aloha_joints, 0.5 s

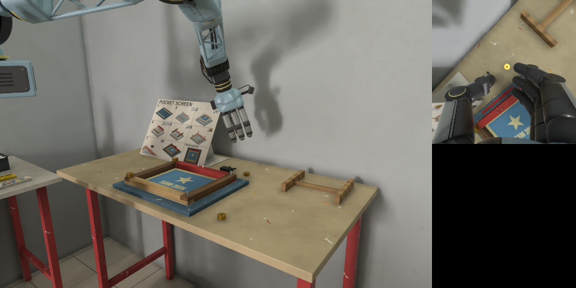R joints 43 80 67 102 75 -55 2, 823 14 183, 36 0 -93, -40 -90 -15, 34, tips 0 -29 176, 30 27 178, 0 28 179, -30 27 178. Torso joints 777. Camera 168 -948 433, 48 84 -25, 86 -50 -2
[0.750, 1.390, 1.164, 1.778, 1.304, -0.958, 0.027, 0.22, 0.000, -0.029, 0.176, 0.030, 0.027, 0.178, 0.000, 0.028, 0.179, -0.030, 0.027, 0.178, 0.777]

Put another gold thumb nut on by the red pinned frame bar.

[0.687, 1.377, 1.076, 1.696, 1.386, -0.888, -0.717, 0.22, 0.000, -0.030, 0.175, 0.030, 0.027, 0.178, 0.000, 0.028, 0.178, -0.030, 0.027, 0.178, 0.777]
